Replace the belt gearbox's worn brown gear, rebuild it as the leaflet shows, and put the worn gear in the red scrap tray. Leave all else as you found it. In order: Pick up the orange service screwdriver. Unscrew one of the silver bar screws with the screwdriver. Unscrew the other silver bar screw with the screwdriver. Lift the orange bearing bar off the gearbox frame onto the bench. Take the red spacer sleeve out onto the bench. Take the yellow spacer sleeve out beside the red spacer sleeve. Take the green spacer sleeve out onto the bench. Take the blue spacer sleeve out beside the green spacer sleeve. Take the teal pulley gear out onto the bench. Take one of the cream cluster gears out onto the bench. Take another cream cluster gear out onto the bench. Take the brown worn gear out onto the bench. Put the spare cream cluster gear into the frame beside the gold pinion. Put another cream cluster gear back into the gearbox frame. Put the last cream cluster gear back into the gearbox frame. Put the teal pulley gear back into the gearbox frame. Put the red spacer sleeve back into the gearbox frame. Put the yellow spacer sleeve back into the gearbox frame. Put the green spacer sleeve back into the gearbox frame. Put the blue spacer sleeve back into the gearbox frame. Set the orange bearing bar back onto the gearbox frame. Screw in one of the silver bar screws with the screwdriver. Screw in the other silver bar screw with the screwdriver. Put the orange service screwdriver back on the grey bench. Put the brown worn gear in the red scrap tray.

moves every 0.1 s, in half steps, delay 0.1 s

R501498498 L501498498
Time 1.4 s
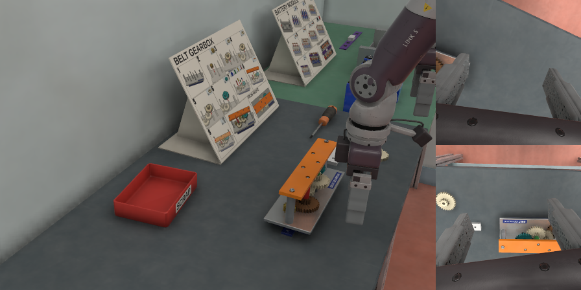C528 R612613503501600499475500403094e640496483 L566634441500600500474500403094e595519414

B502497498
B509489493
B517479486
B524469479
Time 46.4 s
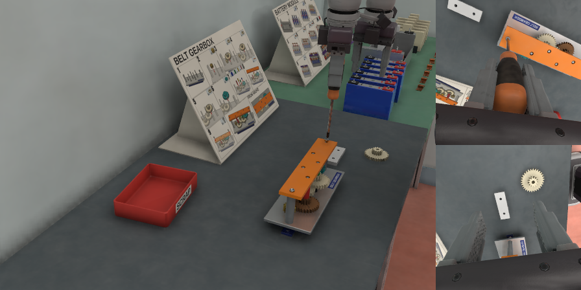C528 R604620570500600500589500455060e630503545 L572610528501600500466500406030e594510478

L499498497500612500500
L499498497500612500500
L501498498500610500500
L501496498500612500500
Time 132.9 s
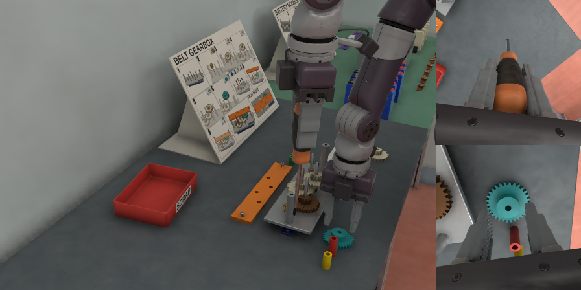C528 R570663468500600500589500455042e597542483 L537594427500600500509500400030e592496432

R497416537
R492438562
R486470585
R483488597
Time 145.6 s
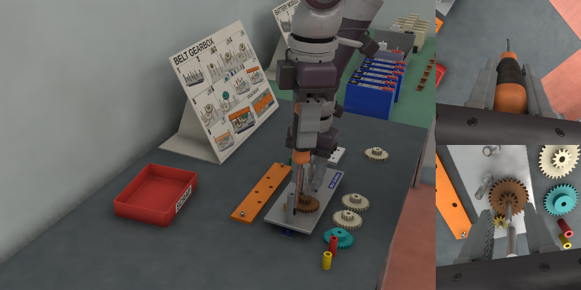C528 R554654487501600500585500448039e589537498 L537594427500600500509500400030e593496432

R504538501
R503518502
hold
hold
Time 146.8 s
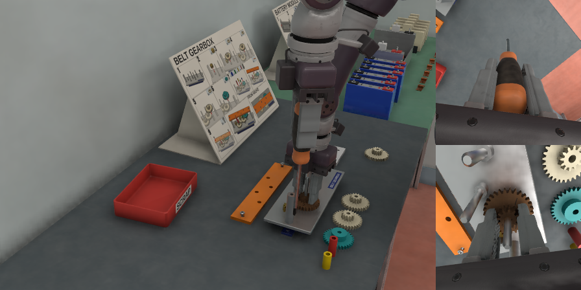C528 R554661487500600500582501443026e587543497 L537594427500600500509500400030e593496432

R504408501
R498416518
R485442548501496498500
R472468573
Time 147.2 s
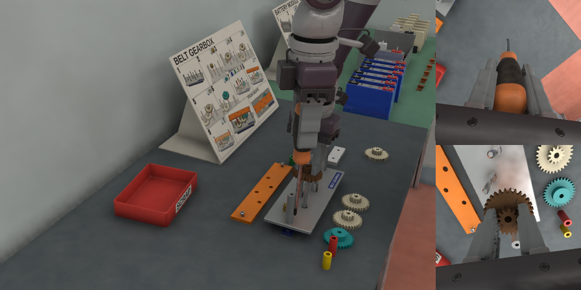C528 R554643490499600500583501444026e592529500 L537594427500600501509500400030e593496432

R467488588500496500500
R465498595500494500500
R465498595502494501500
R466498593502494501500
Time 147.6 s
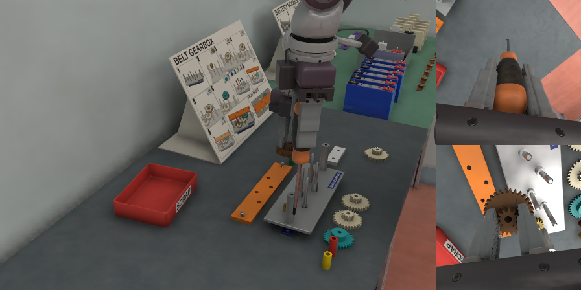C528 R546641509500600499585499448026e590529511 L536594427500600500509500400030e593496432

R469498592502494501500
R466498593502494501500
R465500595502494501500
R467512588502494501500
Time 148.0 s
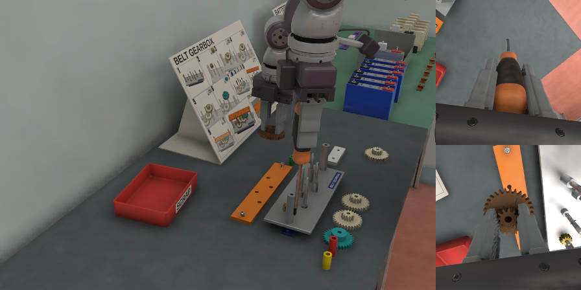C528 R538641529500600499588499452026e587533524 L537594427500600500509500400030e593496432

R471534579502494501500
R480560559
R490582532
R497592512
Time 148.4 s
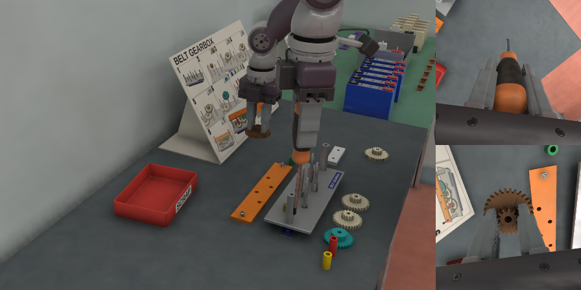C528 R532651544501600499589499455026e583545533 L537594427500600500509500400030e593496432

R501592503
R503578499
R503552499
R503528499
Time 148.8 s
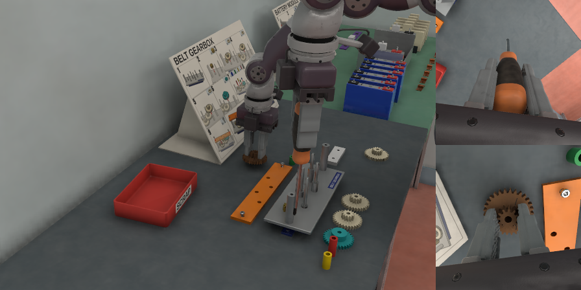C528 R531669545501600500589499455026e580562535 L537594427500600500509500400030e593496432

R503510499
R503502499
hold
hold
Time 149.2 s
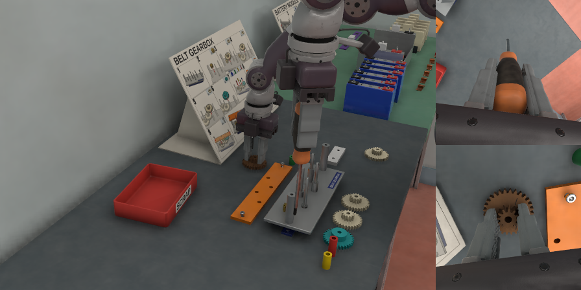C528 R531672545500600500589500455026e580565535 L537594427500600500509500400030e593496432

R503500499500500500516
hold
hold
hold
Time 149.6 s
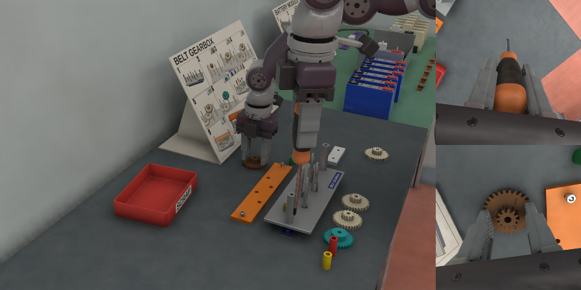C528 R531672545500600500589500455042e580565535 L537594427500600500509500400030e593496432

R502480501
R502450501
R504422501
R506404499
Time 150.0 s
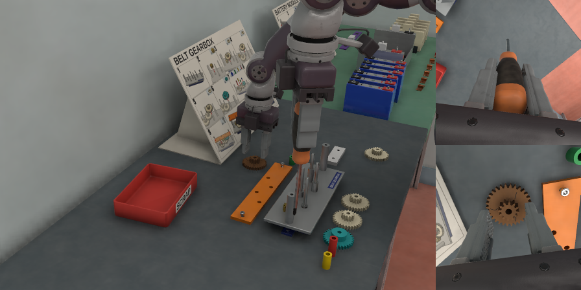C528 R531665545500600500589500455042e580560535 L537594427500600500509500400030e593496432

R519404503
R548418508
R576440513
R594470515
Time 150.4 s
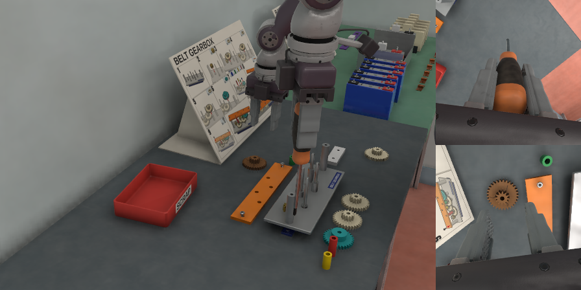C528 R538646546499600500589501455042e585541535 L537594427500600500509500400030e593496432

R604490517
R607498517
R607500517
R607500517
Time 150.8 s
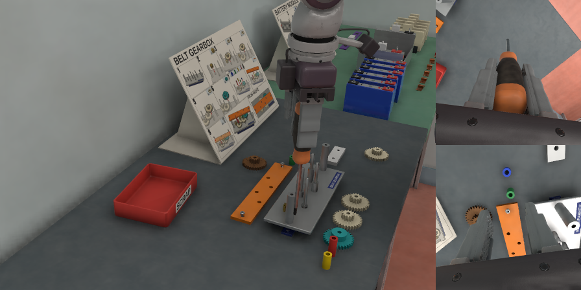C528 R560644550499600500589501455042e594528538 L537594427500600500509500400030e592496432

R607500517
R608500515e533472527 Le500502500
R607500517
R607500517
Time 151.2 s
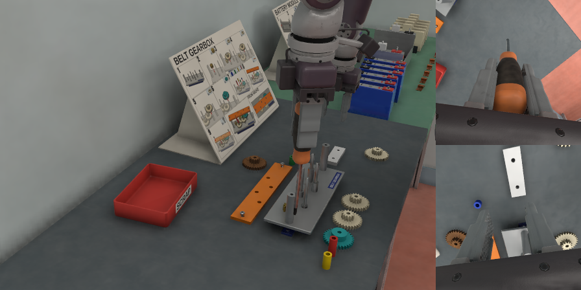C528 R583644553499600500589501455042e603521543 L537594427501600500509500400030e593496432

R607502517
R605506516
R596524515
R574554512
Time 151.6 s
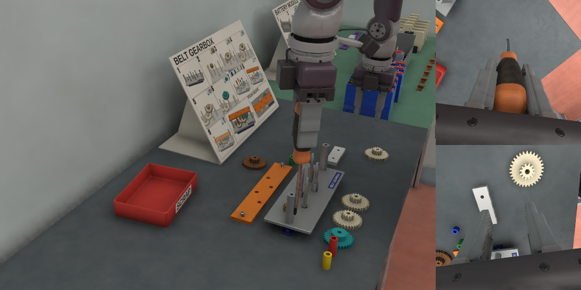C528 R606645557499600500589501454042e612518551 L537594427500600500509500400030e592496432

R548572508
R524576504
R507556500
R501526498
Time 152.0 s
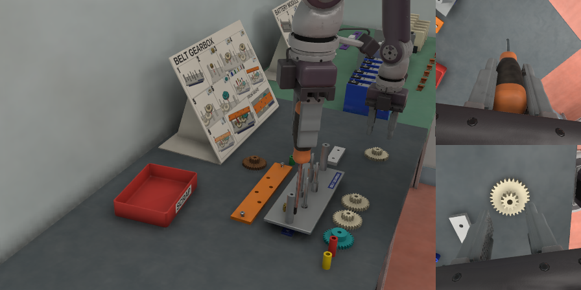C528 R614661558500600499589500455042e612532561 L537594427500600500509500400030e593496432

hold
R504498498
hold
hold
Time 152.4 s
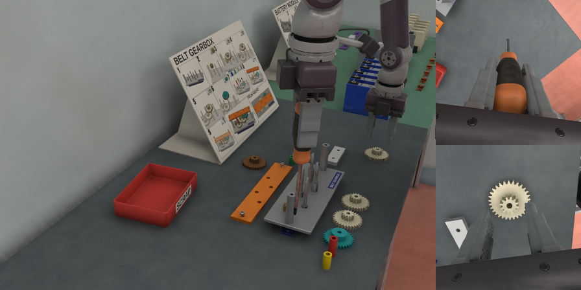C528 R615662558500600500589500455042e610535562 L537594427500600500509500400030e593496432

hold
R500500500
hold
hold
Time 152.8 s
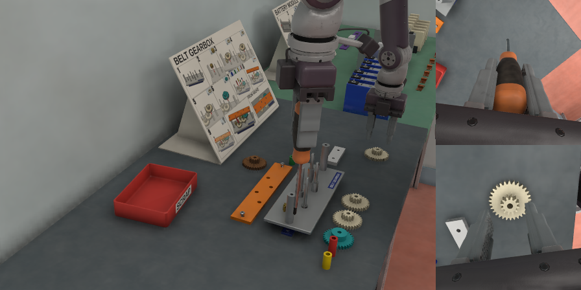C528 R614662558500600500589500455042e610535562 L537594427500600500509500400030e593496432

hold
R502520497500508500497
R505540496500516500500
R504542498500514500500
R503534499
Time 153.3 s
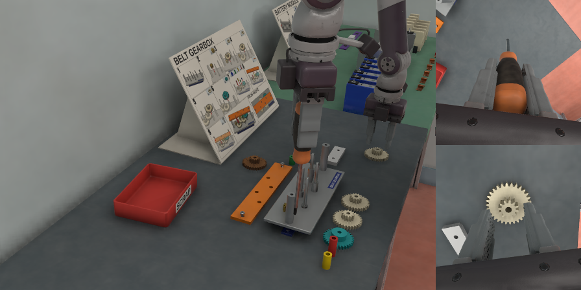C528 R615667558500600500586500449039e609540563 L537594427500600500509500400030e593496432

R504518498500502500500
hold
R501498498
hold
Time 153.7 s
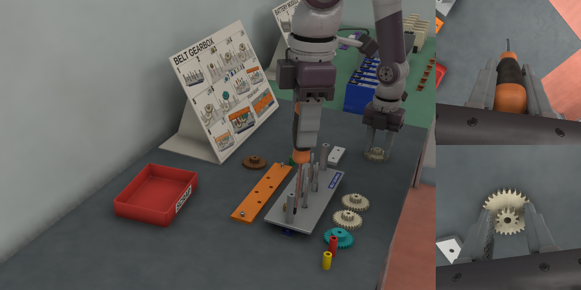C528 R615672558500600500584499447039e608545564 L537594427500600500509500400030e593496432

R500498500502500501461
hold
hold
R503500499
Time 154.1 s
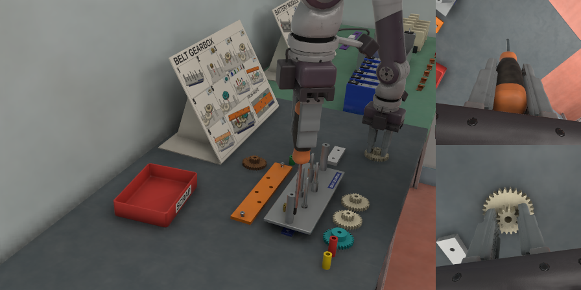C528 R615672558500600500584500446026e607545564 L537594427500600500509500400030e593496432

R503494499
R503466499
R503434499
R503412499
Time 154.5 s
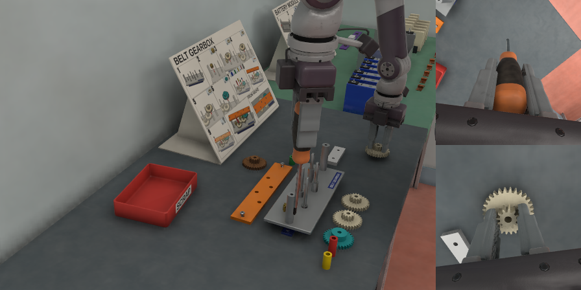C528 R615667558500600501584501447026e608542564 L537594427500600500509500400030e593496432

R501400496
R487402479
R471414464498498499500
R453446444497496501500e484450431 Le500502500
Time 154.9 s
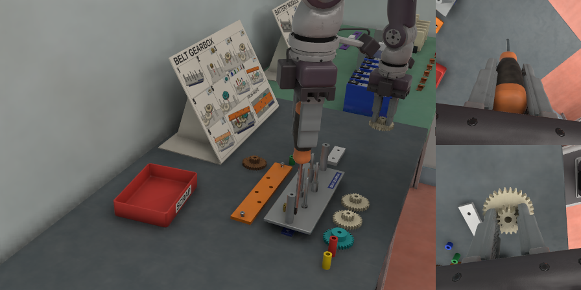C528 R613646555500600501585501447026e614521555 L537594427500600500509500400030e593496432

R438474427497494501500
R431492420498494499500
R432498418498494499500
R434498419500494500500
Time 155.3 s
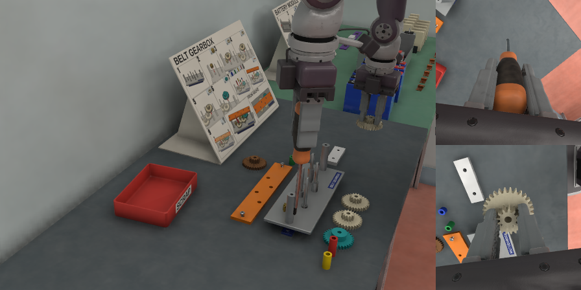C528 R599641539500600500587500450026e608514538 L537594427500600500509500400030e593496432

R431496417499494502500
R429496416499494502500
R432496415499494502500
R431496417499494502500
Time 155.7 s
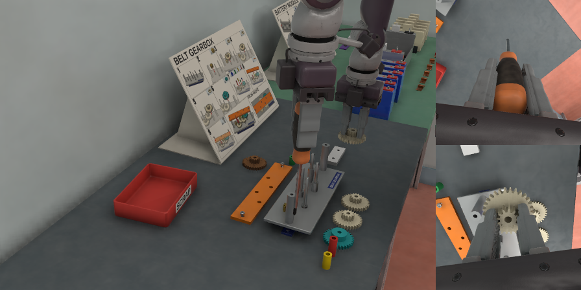C528 R584641522500600501589500454026e601515522 L537594427500600500509500400030e593496432

R431498417499494502500
R431498417497494501500
R434498419497492501500
R434498419499494502500
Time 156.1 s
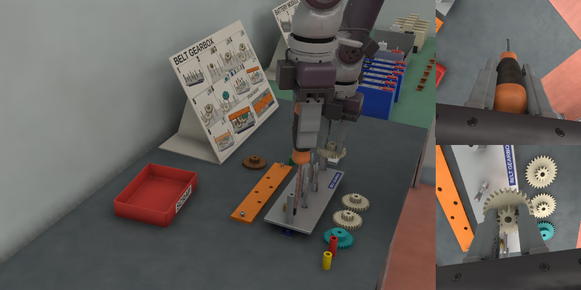C528 R568641504501600501591500458026e597519509 L537594427500600500509500400030e593496432

R436500420499494502500
R452514439
R469524460498498503500
R486518481498498503500
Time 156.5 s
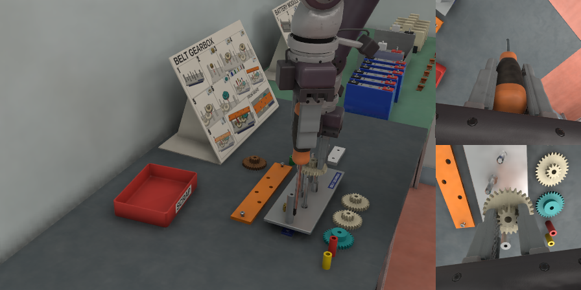C528 R556643489501600501592500461026e593526500 L537594427500600500509500400030e593496432

hold
R502498501
hold
R503500499
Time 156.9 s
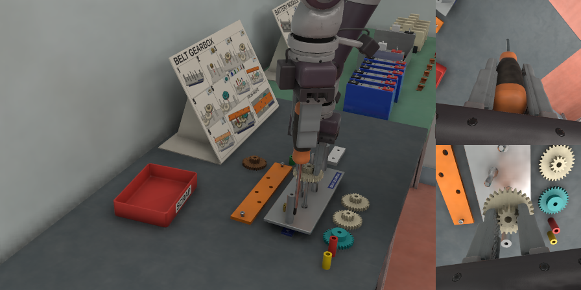C528 R554644487499600500593501462026e592529499 L537594427500600500509500400030e593496432

R503504499
R502506501
R502508501
R502510501
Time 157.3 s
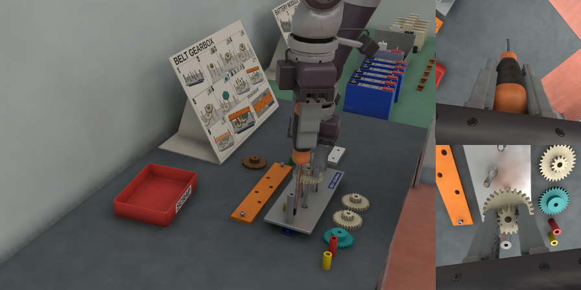C528 R554646487500600500593501462026e592530498 L537594427500600500509500400030e593496432

R502510501
R502510501500498500500
R502510501
R502508501
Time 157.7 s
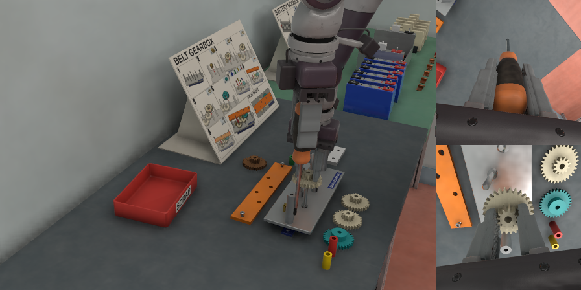C528 R554648487500600500593500463026e590532498 L537594427500600500509500400030e593496432

R502508501
R502510501
R502510501
R502508501
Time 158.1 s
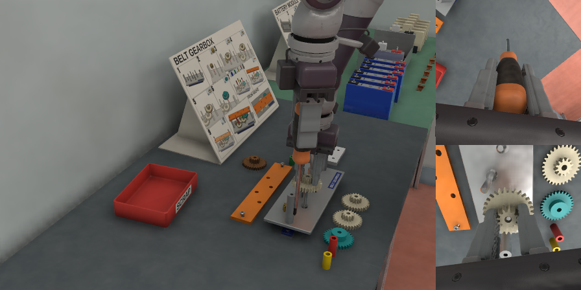C528 R554651487500600500593500463026e590534498 L537594427500600500509500400030e593496432

R502508501
R502510501
R502510501
R502510501
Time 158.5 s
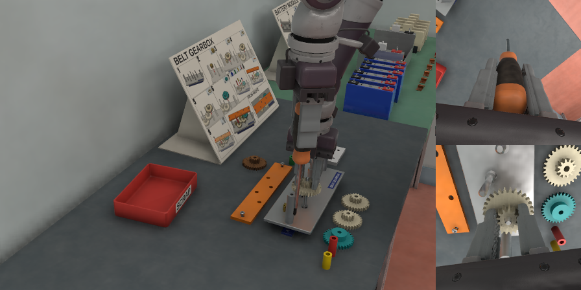C528 R554653487500600500593500463026e589536498 L537594427500600500509500400030e593496432

R502508501
R502508501
R502510501
R502510501
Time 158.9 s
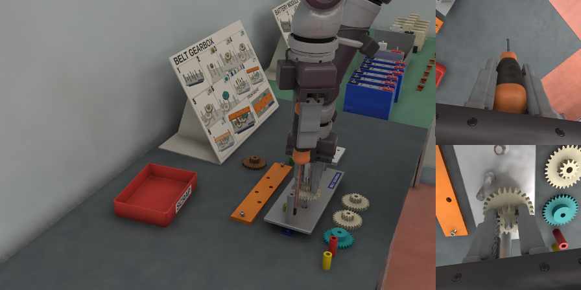C528 R554656487500600500593500463026e588538497 L537594427500600500509500400030e593496432

R502510501
R502508501
R502508501
R502510501
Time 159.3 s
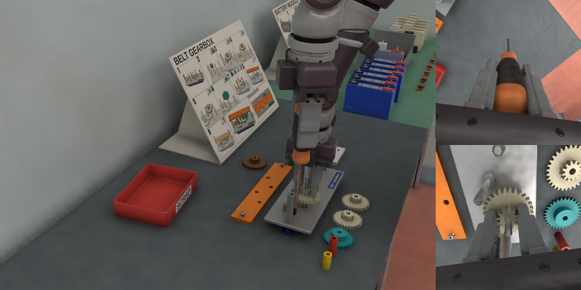C528 R554658487500600500593500463026e587540497 L537594427500600500509500400030e593496432

R502510501
R502510501
R502508501
R502508501
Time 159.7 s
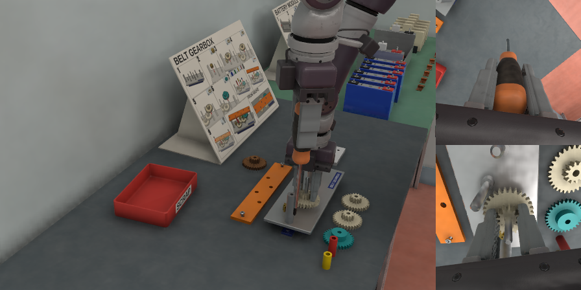C528 R554661487500600500593500463026e587542497 L537594427500600500509500400030e593496432

R502510501
R502510501
R502510501
R502508501
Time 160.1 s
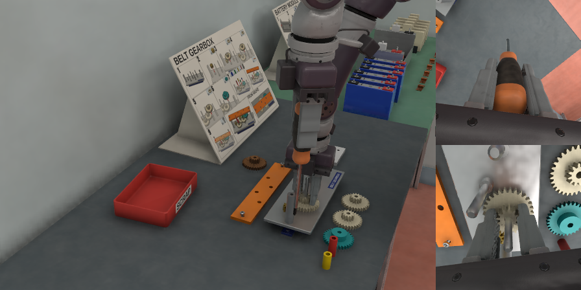C528 R554663487500600500593500463026e586544497 L537594427500600500509500400030e593496432

R502504501
R502498501
hold
hold
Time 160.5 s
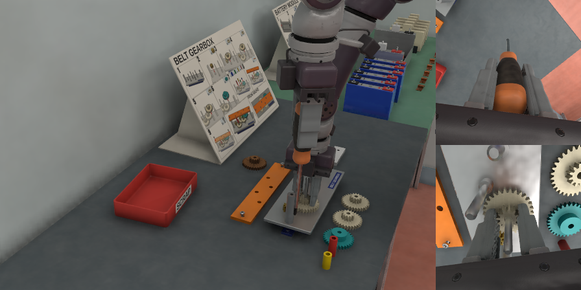C528 R554664487500600500593500463026e586545497 L537594427500600500509500400030e593496432

hold
hold
hold
R502498501500500500516
hold
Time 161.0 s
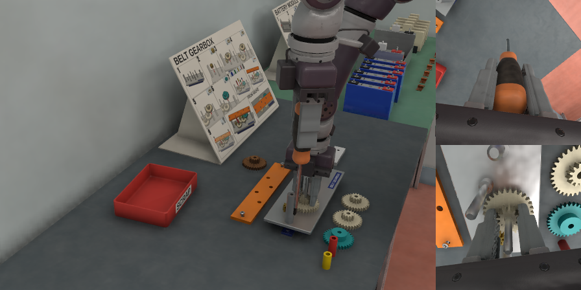C528 R554664487500600500593500463026e586545497 L537594427500600500509500400030e593496432

hold
hold
R504484501
R503456499
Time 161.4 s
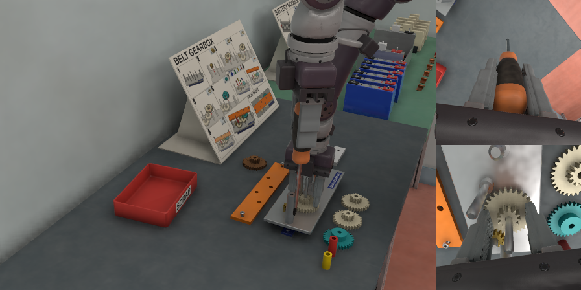C528 R554663487500600500593500463042e586545497 L537594427500600500509500400030e593496432

R503430499
R503414502
R524424500500502500500
R557454495500506500500
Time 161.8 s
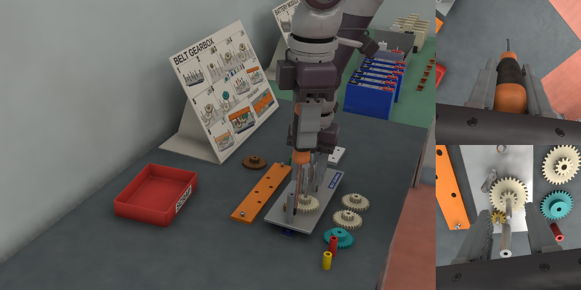C528 R555648487499600500593501463042e590533498 L537594427500600500509500400030e593496432

R583484491501508498500
R593504491499510497500
R583530491498508499500
R559560494498506499500
